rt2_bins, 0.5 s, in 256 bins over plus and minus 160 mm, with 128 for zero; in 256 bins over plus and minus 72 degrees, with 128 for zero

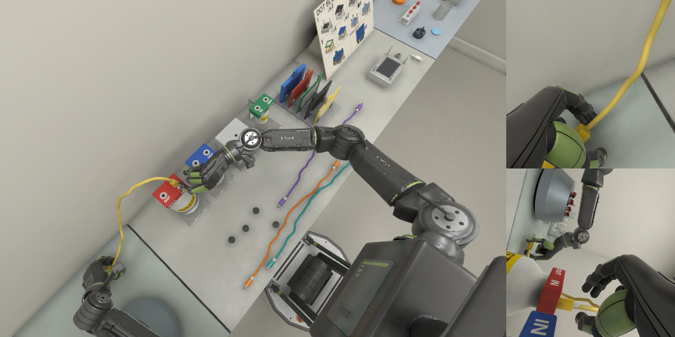R 608 63 1030, 73 64 -24, -60 77 21, 28, tips 15 26 124, 24 68 126, 7 68 125, -10 40 66, -22 39 59. L 653 432 832, 5 -14 -99, -98 -19 -3, 38, tips 15 -20 124, 23 -73 125, 6 -73 125, -10 -40 66, -21 -39 59. Base. Camera 316 78 1670, 24 -25 -94, -76 -65 -2

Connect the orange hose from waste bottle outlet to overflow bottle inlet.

0 75 52 95 81 140 128 182 128 128 128 128 128 128 128 128 128 128 128 128 128 128 128 121 142 162 128 128 128 155 128 128 128 128 128 128 128 128 128 128 128 128 128 128 128 128 128 128
